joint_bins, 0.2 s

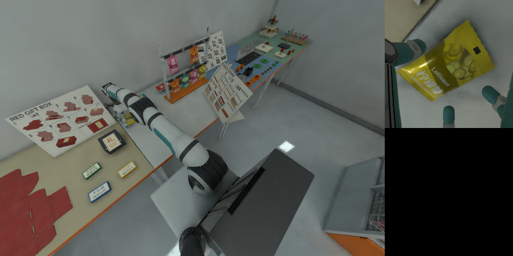R joints -5 74 35 0 71 103, 804 70 39, 0 0 -100, -14 -99 0, 97, tips 0 -57 147, 113 -37 129, 33 46 146, -33 46 146, -113 -37 129. Torso joints 643. Base. Camera -3 138 799, 42 -39 -82, -68 -73 0

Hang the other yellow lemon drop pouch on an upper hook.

128 133 125 128 126 128 157 128 128 128 128 128 128 128 128 128 128 128 128 128 128 128 128 128 128 128
